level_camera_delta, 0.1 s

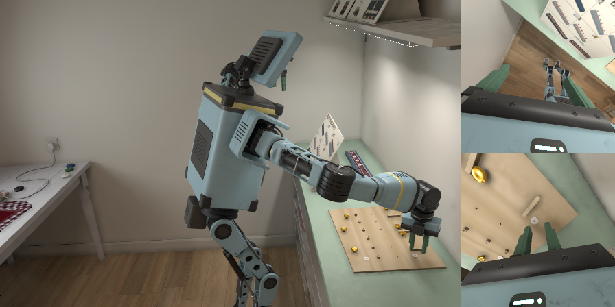R 557 821 1029, 0 100 0, 80 0 -60, 27. L 214 421 1918, 0 100 1, 31 0 -95, 110. Base. Camera 1670, -4 37 93, 100 10 0

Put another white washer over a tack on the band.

R499516508 L500500500 B500500500
